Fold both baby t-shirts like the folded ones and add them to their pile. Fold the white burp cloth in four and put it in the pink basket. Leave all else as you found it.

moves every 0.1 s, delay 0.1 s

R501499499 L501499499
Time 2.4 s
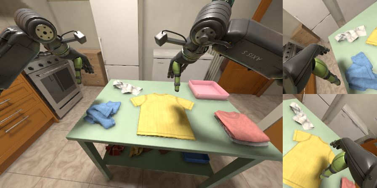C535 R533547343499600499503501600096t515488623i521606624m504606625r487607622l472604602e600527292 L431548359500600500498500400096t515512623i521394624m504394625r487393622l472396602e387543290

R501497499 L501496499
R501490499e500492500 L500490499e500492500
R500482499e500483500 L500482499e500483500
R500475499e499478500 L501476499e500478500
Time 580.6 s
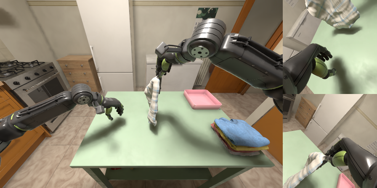C535 R520544354490595529469469590000t517541625i522554627m504549626r488547621l472548610e601535295 L463600342500600501428500430037t514480624i521427625m504427625r487426621l472424609e383568286

hold
R499499501 L503498496501500501500t501502500i500498500m500497500r500498500l500498500
R497498502 L507496492503501502500t501506500i500494500m500494500r500494500l500494500
R495498504500501500500 L511494489504503504500t500506500m500494500
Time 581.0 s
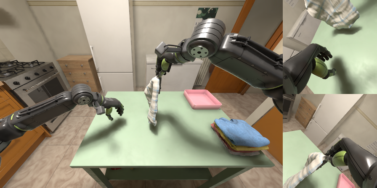C535 R520544354490595529469469590000t517541625i522554627m504549626r488547621l472548610e601535295 L464600341499600502428501431039t515480624i521426625m504426625r487425621l472423609e383567286

R493497505500502500500 L514493486506504505500
R492497506 L516493485507504506500
R492497507501502500500 L516493485507504506500
R493498507 L517493486507504506500
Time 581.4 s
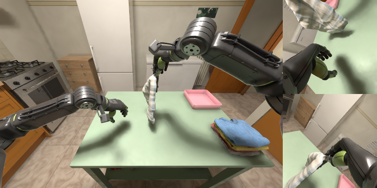C535 R516543357490595529471470591000t517541625i522554627m504549626r488547621l472548610e597534297 L470598336492599511424501435049t515485624i521421625m504421625r487420621l472419609e386567289

R492498507500502500500 L518494487507504506500
R492498507500502500500e490494504 L518494489507504506500
R492497507500502500500 L518494491508505506500
R492497507501502500500 L518495493508505507500
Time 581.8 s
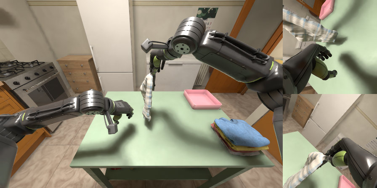C535 R513543361492595529473469591000t517541625i522554627m504549626r488547621l472548610e593533299 L477595332484596522421501439049t515485624i521421625m504421625r487420621l472419609e391565294

R491498507501502500500 L518496495508504507500
R492498507 L518497497509504506500
R492498507500501500500 L518498498509504506500
R492498507500502500500 L518498499509503505500
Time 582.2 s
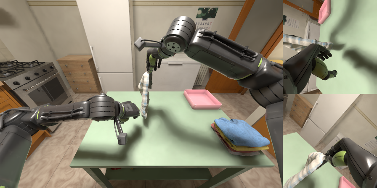C535 R509542364492595530476469592000t517541625i522554627m504549626r488547621l472548610e588531301 L484594331477591535417500445049t515485624i521421625m504421625r487420621l472419609e399564301

R492498506 L518498500509503505500
R492498506500502500500 L518498500510504506500
R492498507 L518498501510504506500
R492498507501502500500 L518498502510503505500
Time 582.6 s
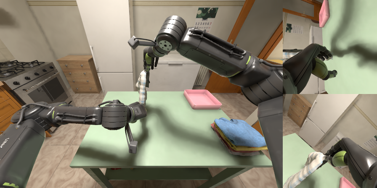C535 R506542368493595530478470593000t517541625i522554627m504549626r488547621l472548610e583530303 L491593332471583549414500449049t515486624i521421625m504421625r487420621l472419609e409563307

R493499506 L517499503509503505500
R493498506500502500500 L518499504509504505500
R493498506 L517500506509503505500
R494498505 L514500505508502504500e515494506
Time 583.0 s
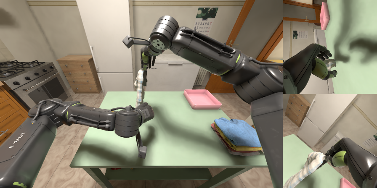C535 R502542371494595530481470593000t517541625i522554627m504549626r488547621l472548610e578530305 L499593334468573561412500453049t515486624i521421625m504421625r487420621l472419609e418563311

R496499503501501500500 L510499504506502503500e510494504
Le505500501
L501499499501501501500
R499498499
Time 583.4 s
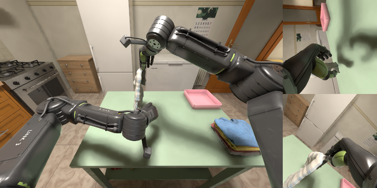C535 R501542372495595530481469593000t517541625i522554627m504549626r488547621l472548610e575530305 L502593336467567566411500455049t515486624i521421625m504421625r487420621l472419609e423561313

hold
hold
hold
hold
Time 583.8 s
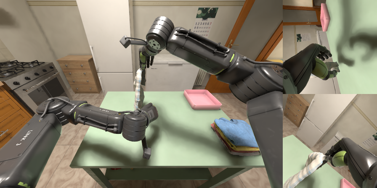C535 R501542372495595531481469593000t517541625i522554627m504549626r488547621l472548610e575530305 L502593336467567567410500456049t515486624i521421625m504421625r487420621l472419609e424562313

hold
hold
hold
hold
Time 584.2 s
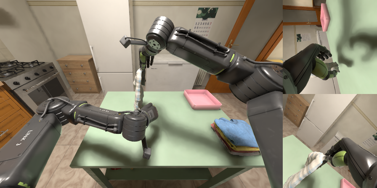C535 R501542372495595531481469593000t517541625i522554627m504549626r488547621l472548610e575530305 L502593336467567567410500456049t515486624i521421625m504421625r487420621l472419609e424562313

hold
hold
hold
hold
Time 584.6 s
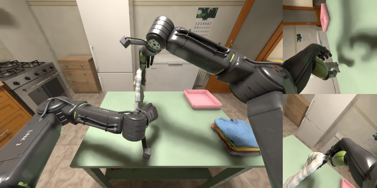C535 R501542372495595531481469593000t517541625i522554627m504549626r488547621l472548610e575530305 L502593336467567567410500456049t515486624i521421625m504421625r487420621l472419609e424562313

hold
L497500501
L494501503
L491502506
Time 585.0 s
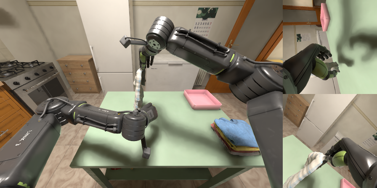C535 R501542372495595531481469593000t517541625i522554627m504549626r488547621l472548610e575530305 L501593337467567567410500456049t515486624i521421625m504421625r487420621l472419609e423562313

L490503508500500499500
L491505509
L491505510
L492505511
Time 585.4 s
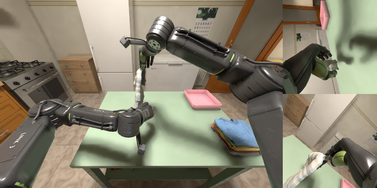C535 R501542372495595531481469593000t517541625i522554627m504549626r488547621l472548610e576530305 L498595341467567566410500456049t515486624i521421625m504421625r487420621l472419609e418563311

L494506511
L494507511
L495507510
L497505509
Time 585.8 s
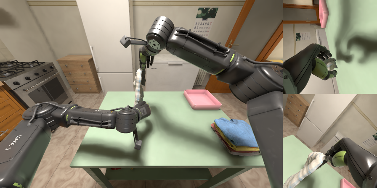C535 R501542372495595531481469593000t517541625i522554627m504549626r488547621l472548610e576530305 L495598346467567566410500456049t515486624i521421625m504421625r487420621l472419609e414565309

L498503506
hold
L500500500
hold
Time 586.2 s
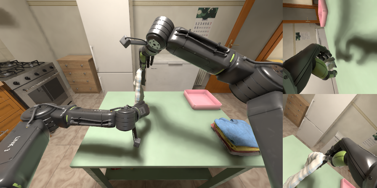C535 R501542372495595531481469593000t517541625i522554627m504549626r488547621l472548610e576530305 L494600348467567566410500456049t515486624i521421625m504421625r487420621l472419609e412566308

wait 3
L500496499t500493500i500505500m500505500r500505500l500505500
L500494500500501501500
Li500505500m500505500r500505500l500505500
Lt500495500i500505500m500505500r500505500l500505500
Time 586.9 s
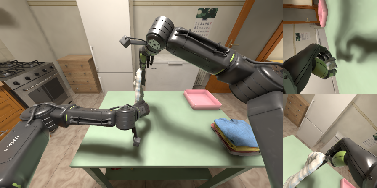C535 R501542372495595531481469593000t517541625i522554627m504549626r488547621l472548610e576530305 L494599349467567567410500456040t515480624i521425625m504425625r487424621l472423609e412565309

Lt500496500i500505500m500505500r500505500l500505500
Lt500496500i500505500m500505500r500505500l500505500
Lt500496500i500505500m500505500r500505500l500505500
Lt500496500i500505500m500505500r500505500l501505500
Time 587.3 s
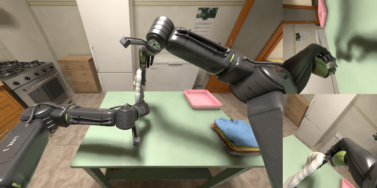C535 R501542372495595531481469593000t517541625i522554627m504549626r488547621l472548610e576530305 L494599349467567567410500456029t515475625i521431625m504431625r487430621l472429609e412565308

Lt500495500i500505500m500505500r500505500l501505500
Lt500495500i500505500m500505500r500505500l500505500
Lt500495500i500505500m500505500r500505500l500505500
Lt500495500i500505500m500505500r500505500l500505500
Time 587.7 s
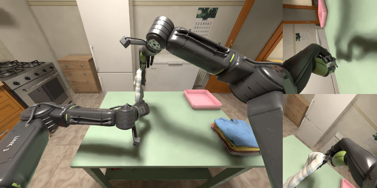C535 R501542372495595531481469593000t517541625i522554627m504549626r488547621l472548610e576530305 L494599349467567567410500456018t515470625i521437626m504437625r487436621l472435609e412565308

Lt500495500i500506500m500505500r500505500l500505500
Lt500495500i500506500m500505500r500505500l500505500
Lt500495500i500506500m500505500r500505500l500505500
Lt500495500i500506500m500505500r500505500l500505500
